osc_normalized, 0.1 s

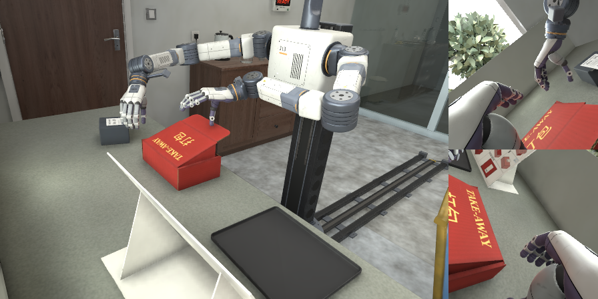R 691 -192 929, 4 15 -99, 70 70 13, 64, tips 15 7 124, 21 86 125, 4 86 125, -12 86 122, -28 89 109. L 549 -34 987, 47 -23 -85, -76 37 -53, 96, tips 14 16 121, 21 -106 124, 4 -106 125, -12 -107 122, -28 -104 102. Base. Camera 1142 823 1366, -58 -69 -44, -78 62 6

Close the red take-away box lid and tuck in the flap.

[0.045, 0.066, -0.017, -0.011, -0.042, 0.107, -0.34, 0.000, 0.000, 0.000, 0.000, 0.000, 0.000, 0.000, 0.000, 0.000, 0.000, 0.000, 0.000, 0.000, 0.000, 0.000, -0.005, 0.001, -0.027, 0.000, 0.000, 0.000, -1.00, 0.000, 0.000, 0.000, 0.000, 0.000, 0.000, 0.000, 0.000, 0.000, 0.000, 0.000, 0.000, 0.000, 0.000, 0.000, 0.000, 0.000, 0.000]
